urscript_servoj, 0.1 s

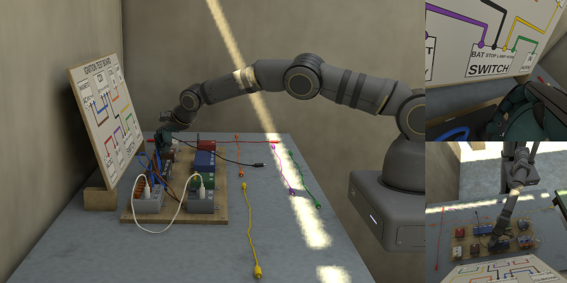R joints 16 68 -21 46 8 31 41, 664 -296 76, 20 11 -97, 50 -86 1, 0, tips 14 31 92, 16 44 93, 6 37 53. Torso joints 521. Base. Camera 501 1036 470, 1 -97 -26, -100 -1 1
servoj([0.2773, 1.1789, -0.3749, 0.7970, 0.1357, 0.5473, 0.7160])
rq_move(255)
set_thumb([0.014, 0.031, 0.092])
set_index([0.016, 0.044, 0.093])
set_middle([0.006, 0.037, 0.053])
set_torso([0.521])
set_base([0.000, 0.000, 0.0000])

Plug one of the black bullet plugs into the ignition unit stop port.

servoj([0.2783, 1.1769, -0.3747, 0.7986, 0.1352, 0.5520, 0.7140])
rq_move(243)
set_thumb([0.014, 0.024, 0.091])
set_index([0.015, 0.055, 0.091])
set_middle([0.006, 0.038, 0.059])
